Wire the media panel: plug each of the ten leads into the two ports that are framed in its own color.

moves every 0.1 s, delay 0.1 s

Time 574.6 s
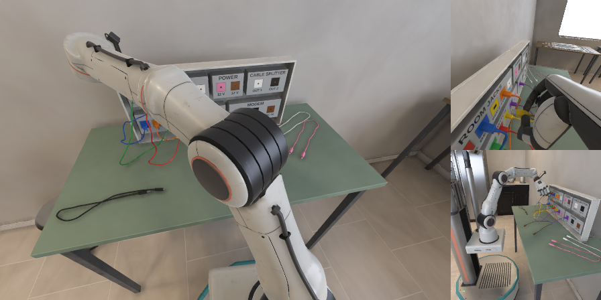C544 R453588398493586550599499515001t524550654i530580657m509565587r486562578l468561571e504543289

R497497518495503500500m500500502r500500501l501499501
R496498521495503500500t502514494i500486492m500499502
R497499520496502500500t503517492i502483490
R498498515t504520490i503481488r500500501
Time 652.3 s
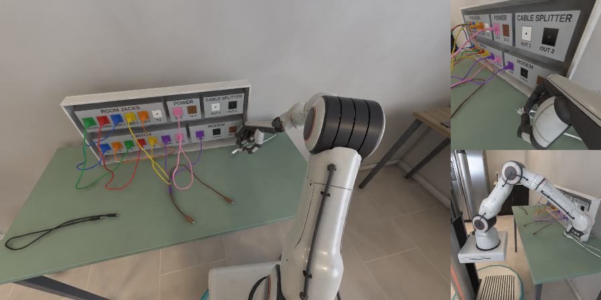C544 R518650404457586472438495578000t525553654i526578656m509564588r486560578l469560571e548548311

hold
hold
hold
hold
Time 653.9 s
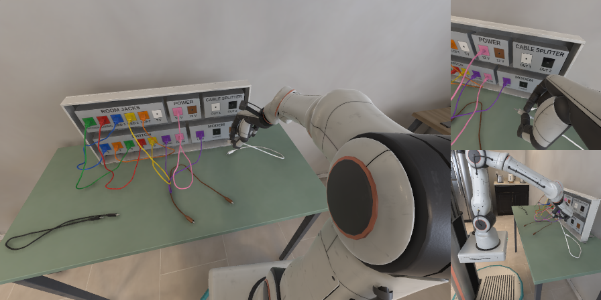C544 R504624387457589489493509599000t525554654i526578656m509564588r485561579l468560572e536532263

R483483492498516498500
R482484493498516499500
R482485493499516500500
R482485494499516499500
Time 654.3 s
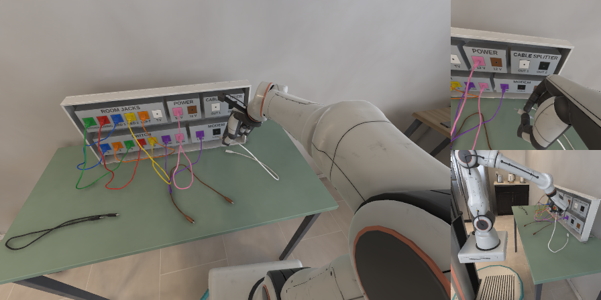C544 R497618385456590496514511598000t525554654i526578656m509564588r485561579l468560572e536532255

R482485495498516499500
R482484495498516500500
R482485495499516500500
R482485495499516500500
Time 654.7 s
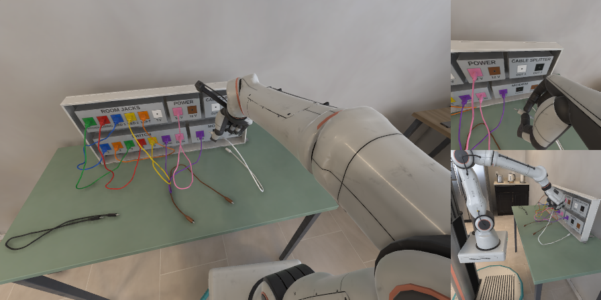C544 R488610382457590507541512591000t525554654i526578656m509564588r485561579l468560572e540533249

R481486495499516500500
R480487493498516500500
R479488491498516500500
R478490489498516500500
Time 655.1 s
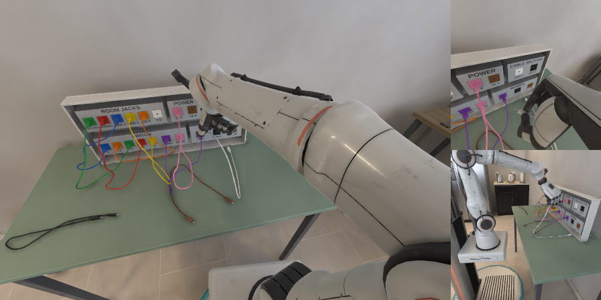C544 R479604380460590516561513578000t525554654i526578656m509564588r485561579l468560572e541532252

R476492486499516501500
R474494483499516501500
R473496481499516501500
R471497479499516502500
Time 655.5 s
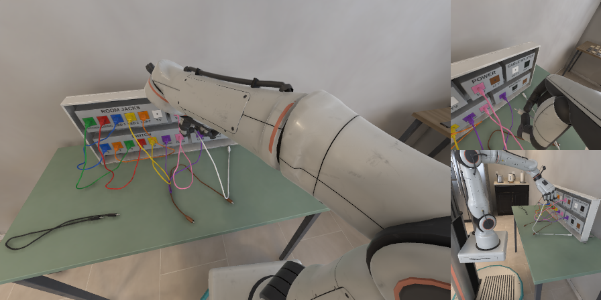C544 R468601373464590526579514560000t525554654i526578656m509564588r485561579l468560572e539532258

R470498479499515502500
R469498478499515502500
R467500479499516502500
R464501482498515502500
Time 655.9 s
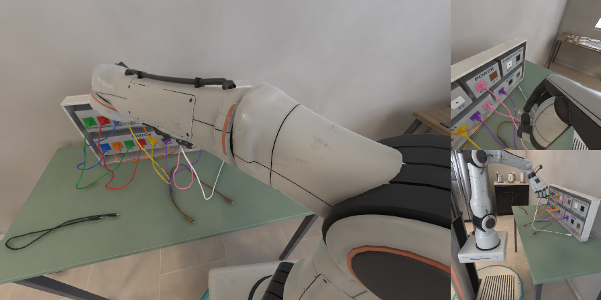C544 R455599365469588535590516540000t525554654i526578656m509564588r485561579l468560572e531532265

R459504491498513503500t503524486
R459507502498511503500
R467510519498507503500
R478511534498503502500
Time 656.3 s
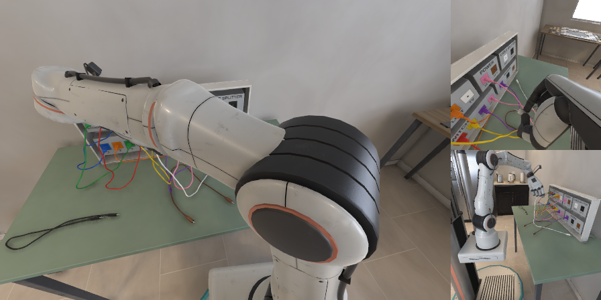C544 R438602366473588539595519524000t525554654i526578656m509564588r485561579l468560572e514536275

R488510542
R493509543
R497508538
R499507532
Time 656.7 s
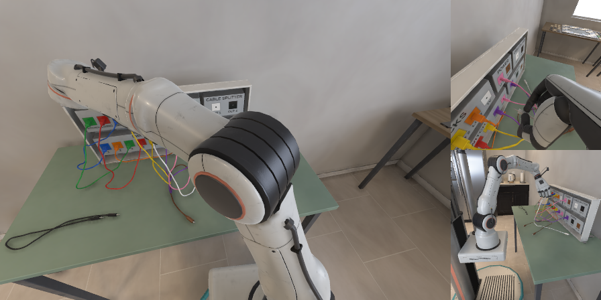C544 R433606383473588538595520522000t525554654i526578656m509564588r485561579l468560572e504541285

R500505526
R500504520
R500502510
R501500503501500501500t502523487
